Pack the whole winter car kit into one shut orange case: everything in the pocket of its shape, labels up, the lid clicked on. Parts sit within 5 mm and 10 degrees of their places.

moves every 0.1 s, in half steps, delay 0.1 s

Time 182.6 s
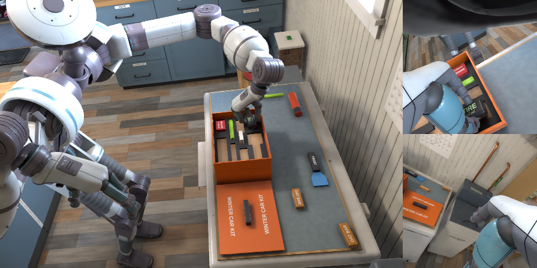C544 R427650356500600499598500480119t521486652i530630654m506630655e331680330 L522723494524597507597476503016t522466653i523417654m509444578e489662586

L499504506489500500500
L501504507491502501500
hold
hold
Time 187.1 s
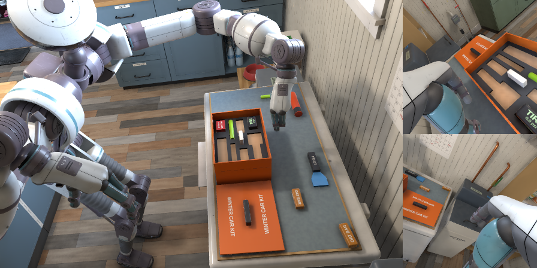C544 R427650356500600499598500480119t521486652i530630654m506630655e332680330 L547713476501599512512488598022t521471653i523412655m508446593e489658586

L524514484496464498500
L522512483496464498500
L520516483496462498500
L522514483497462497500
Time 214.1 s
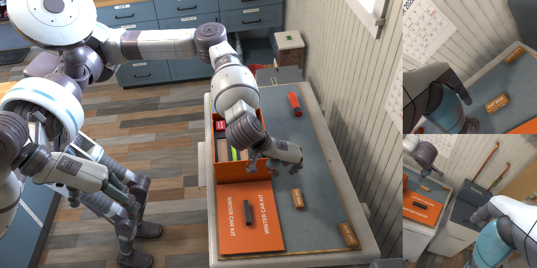C544 R427650356500600499598500480119t521486652i530630654m506630655e331679330 L546719418502598521400503495016t521467653i523417655m509445593e490656515

L542552457509502495500e473572430
L527554477504502495500e481560457
L515538491502502496500e490534483
L505522498
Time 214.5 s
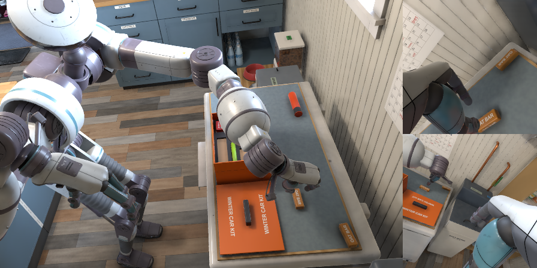C544 R427650356500600499598500480119t521486652i530630654m506630655e332680330 L554729411504596527400505496016t521467653i523417655m509445593e486667504

hold
hold
hold
hold
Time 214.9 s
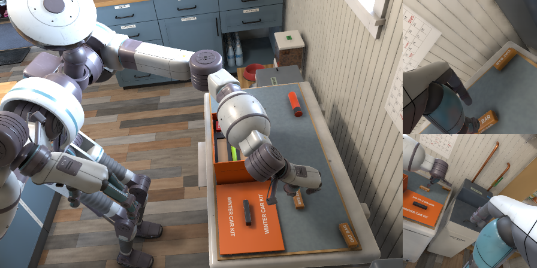C544 R427650356500600499598500480119t521486652i530630654m506630655e332680330 L554730411505596527400506497016t521467653i523417655m509445593e485668504

L499524502t500502500i500498500
L499548502t500505500i499495500
L500562500t500505500i499495500
L501558498
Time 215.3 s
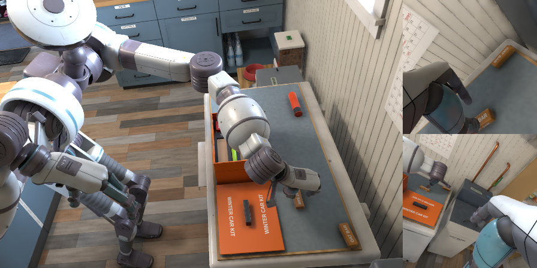C544 R427650356500600499598500480119t521486652i530630654m506630655e332680330 L554737411504596527400506497020t521470653i522414655m509445593e485673503

L500548500
L499534502500498500500e492536499
L499516502e494528498
hold
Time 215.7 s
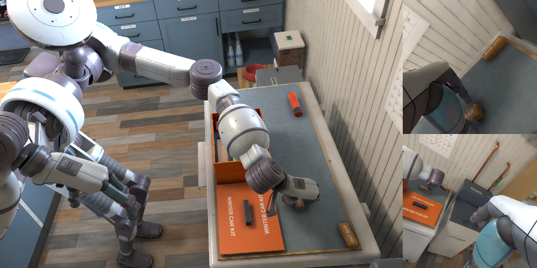C544 R427650356500600499598500480119t521486652i530630654m506630655e331680330 L554746411504596527400505496024t521472653i522412655m509445593e483679502

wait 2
Lt500496500i500502500
Lt501493500i501505500
Li501505500
Lt500495500i501505500
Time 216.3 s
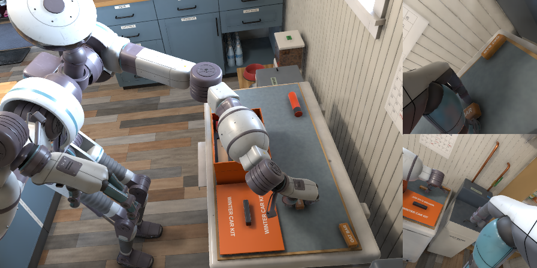C544 R427650356500600499598500480119t521486652i530630654m506630655e332680330 L554746411504596527400506496018t521468653i523415655m509445593e483679503

Lt499496500i500505500
Lt499496500i500505500
Lt500496500i500505500
Lt500498499i500502499m499500499
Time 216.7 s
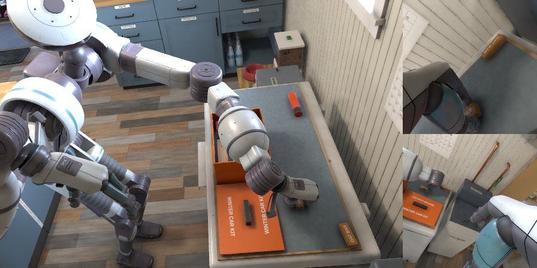C544 R427650356500600499598500480119t521486652i530630654m506630655e332680330 L554746411504596527400506496011t521464654i523419655m509445593e483679503

Lt501495498i501505498m500501497
Lt501491497i501509497m500501496
L500498500m500501496
L500486500m500500496
L500470500m500500496
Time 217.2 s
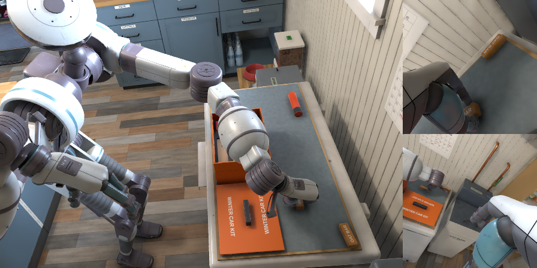C544 R427650356500600499598500480119t521486652i530630654m506630655e332680330 L554746411504596527400506496009t521463653i523420654m509446589e483679503

L499450502m500500496
L496434505m500500496
L486418512498500499500e518456529
L477412518496500498500m500500496e522454540
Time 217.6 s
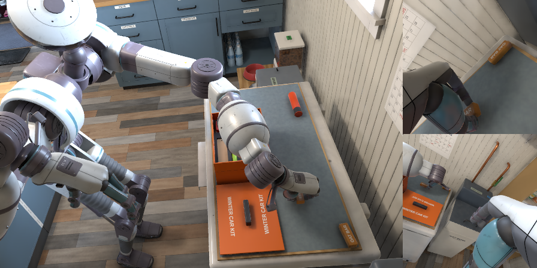C544 R427650356500600500598500480119t521486652i530630654m506630655e332680330 L553734411505596527400506496010t521463653i523420654m509446584e486673506

L469410532497500497500e524458556
L456420542497500497500m500500497e524466565
L445432553495500496500m500499498e524472576
L437444560495500496500e522480581
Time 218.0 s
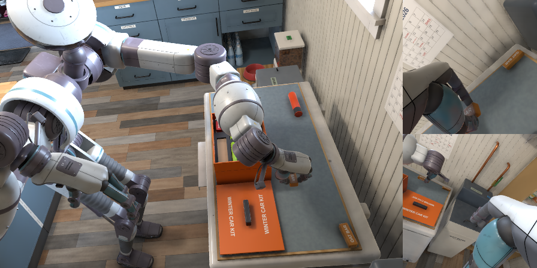C544 R427651356500600500598500480119t521486652i530630654m506630655e331680330 L545717418508597524400509497010t521463653i523420654m509446580e491665521

L430454566493500495500e518488584
L424468570493500495500e516476585
L422478571494500493500e512456579
L422486571496500494500e507434575
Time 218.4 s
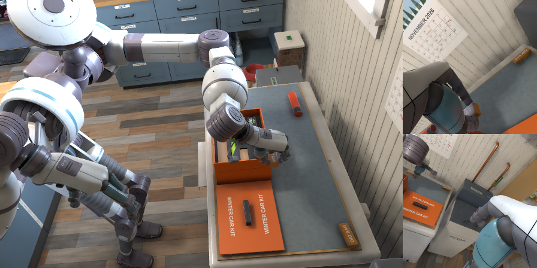C544 R427651356500600500598500480119t521486652i530630654m506630655e332680330 L530708432513597518401514497010t521463653i523420654m509445580e495659539

L424500570495498496500e501418564
L431514564495498496500e497416553
L446534549496500498500e497454538
L464548533
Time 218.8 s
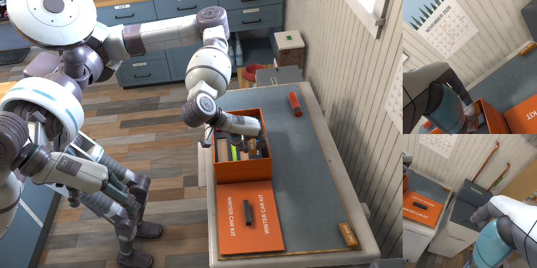C544 R427650356500600500598500480119t521486652i530630654m506630655e332680330 L515709446519597514402520496010t521463653i523420654m509445580e494645551

L485548515499498502500
L496542505
L500524500
hold
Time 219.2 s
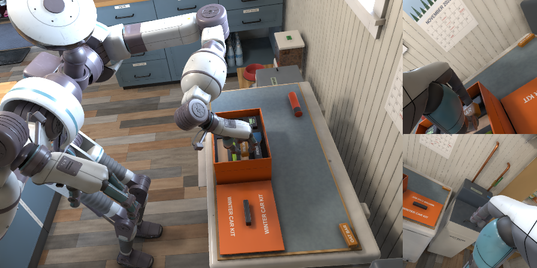C544 R427651356500600499598500480119t521486652i530630654m506630655e332680330 L512719449518597513402519495010t521463653i523420654m509445580e495650552

hold
hold
L498514499503500499500
L496524498e500506489
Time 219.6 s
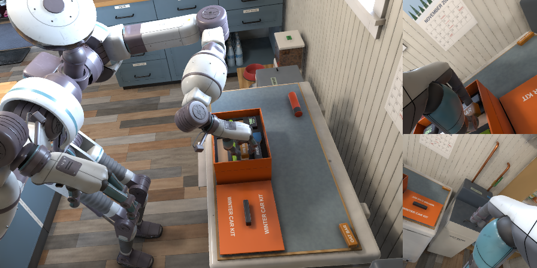C544 R427650356500600499598499480119t521486652i530630654m506630655e331680330 L512719449518597513402519495010t521463653i523420654m509445580e495651552

L496524498
L498512499
L496506505
L494502508
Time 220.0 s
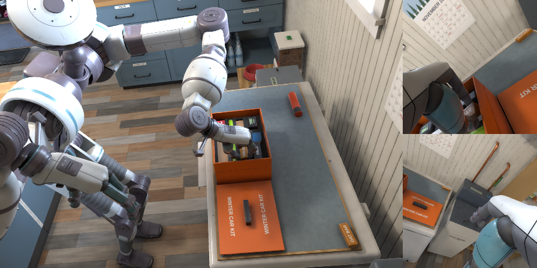C544 R427651356500600499598500480119t521486652i530630654m506630655e331680330 L511723449518597515402519495010t521463653i523420654m509445580e495652551

L498502506499502508500
L504504500500502515500
L509506499500502520500
L509504499500500520500
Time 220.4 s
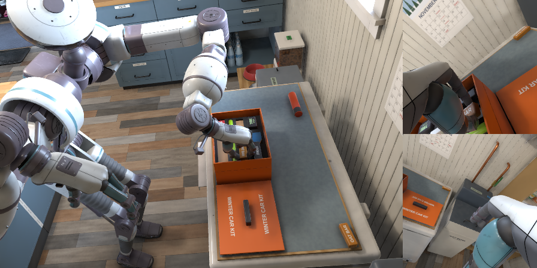C544 R427650356500600499598500480119t521486652i530630654m506630655e331680330 L511724449512598514401512496010t521463653i523420654m509445580e495653553

L507502499499500513500
L503502499
hold
L500500500
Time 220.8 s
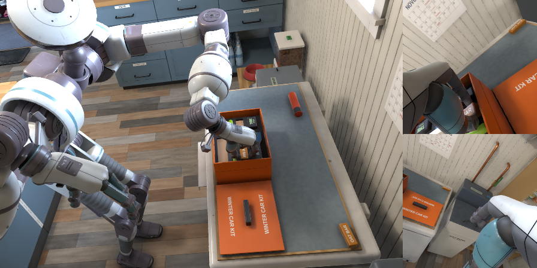C544 R427650356500600499598500480119t521486652i530630654m506630655e331680330 L512724449504599514400505497010t521463653i523420654m509445580e495654554

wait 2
Lt501496499i501504499
Lt501500500i500501500
Lt500501500i500499500
hold
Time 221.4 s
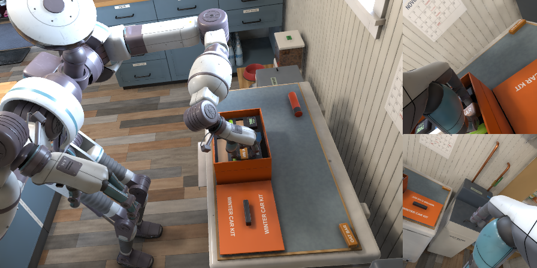C544 R427650356500600499598500480119t521486652i530630654m506630655e331680330 L512724449505599514400505497012t521464653i523419655m509445580e495654554

Lt500501500i500499500
Lt500501500i500499500
Lt500502500i500498500
hold
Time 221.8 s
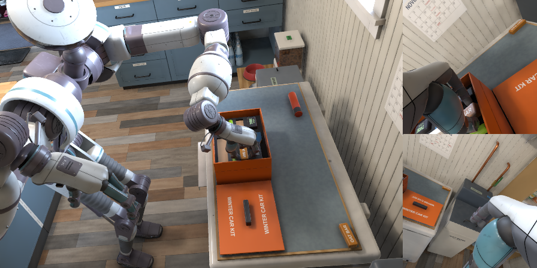C544 R427650356500600499598500480119t521486652i530630654m506630655e331680330 L512724449505599514400505497014t521465653i523418655m509445580e495654554

Lt500502500m500501504
hold
L500494500
L500484500e500484500
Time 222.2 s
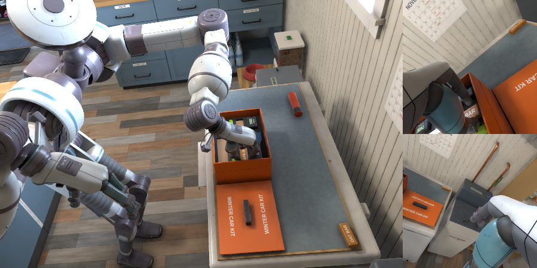C544 R427650356500600499598500480119t521486652i530630654m506630655e331680330 L512724449505599514400505497015t521467653i523416655m509446583e495654554

L500472500t500501500m500500503e499474502
L500462500m500500506
L500466500i499499500m500500507
L500484500m500500506
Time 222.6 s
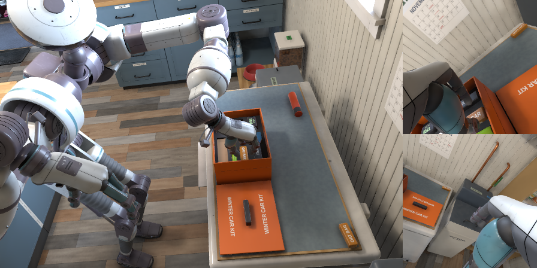C544 R427650356500600499598500480119t521486652i530630654m506630655e332680330 L512717449505599514400505496016t521467653i523416655m509446589e495649555

Lm500500503
Lt500501500m500499502
L500500500
L502488505t500505500i499496500
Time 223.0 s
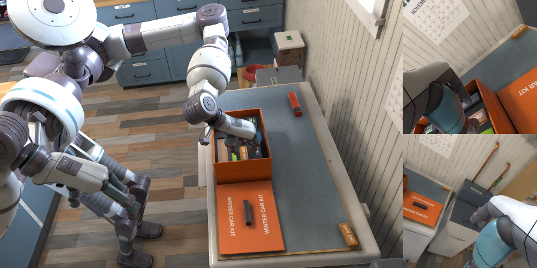C544 R427650356500600499598500480119t521486652i530630654m506630655e332680330 L512717449505599514400505496017t521468653i523415655m509446592e495649555

L508466512501500503500t500507500i499493500
L521454528500500504500
L535460545498500506500e493478556
L549476564496500509500m500500501e491490577
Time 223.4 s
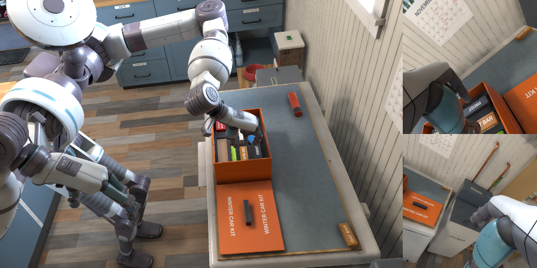C544 R427651356500600500598499480119t521486652i530630654m506630655e331680330 L516709455502599513400503497027t521474653i522409655m509445592e494645562

L559488580495498511500e487498586
L565502587497498512500e485510591
L565506587495500511500e482512584
L563516586495500511500e480518583
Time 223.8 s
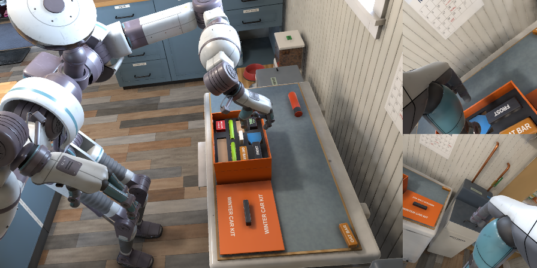C544 R427650356500600500598499480119t521486652i530630654m506630655e331680330 L528709472494599511400494496028t521475653i522408655m509445593e491647580

L564516584495498511500e479516574
L564524584497498512500e479522569
L564522584496500509500e479516560
L563526586496500509500e477516558
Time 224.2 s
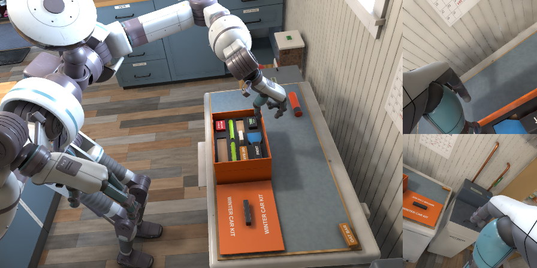C544 R427650356500600500598499480119t521486652i530630654m506630655e332680330 L541713490485599508401486496028t521475653i522408655m509445593e486650595

L563524586496498509500e478514551
L562526585495498511500
L562526583495500511500
L562526583495500511500
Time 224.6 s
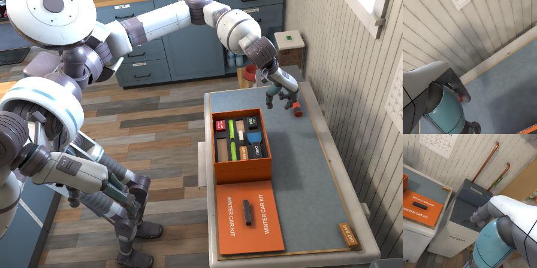C544 R427650356500600499598499480119t521486652i530630654m506630655e331680330 L554718508477597505403478496028t521475653i522408655m509445593e482654604

L564526584496498509500e486512527
L563524581496498509500e490508519
L560524582498500510500e496512509
L558522577498500510500e498514504
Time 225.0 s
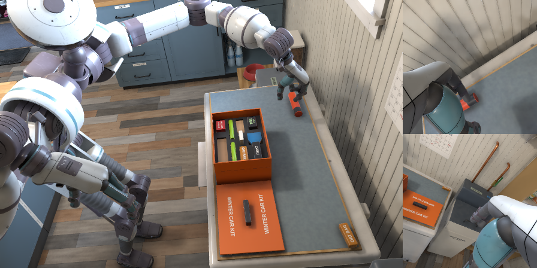C544 R427650356500600499598499480119t521486652i530630654m506630655e331680330 L567723526469595502405470496028t521475653i522408655m509445593e480657608

L552522568497498507500e499512502
L544518556498498506500
L535514545498500504500
L522510531498500504500
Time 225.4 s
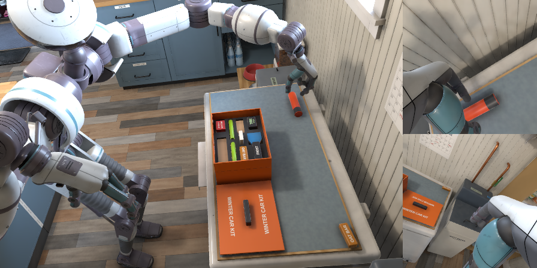C544 R427650356500600499598499480119t521486652i530630654m506630655e332680330 L577727538464593500407464496028t521475653i522408655m509445593e480660608

L509504515
hold
hold
L500500500
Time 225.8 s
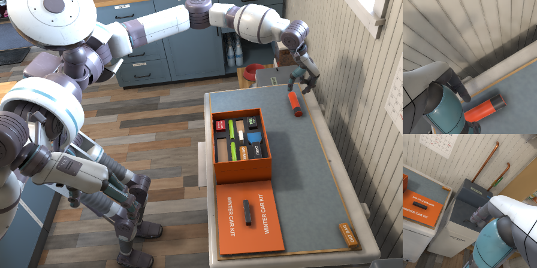C544 R427650356500600499598500480119t521486652i530630654m506630655e332680330 L578728540463593499407463496028t521475653i522408655m509445593e480660608

L500504500
L500526500
L500550500
L500564500501502498500e497524501
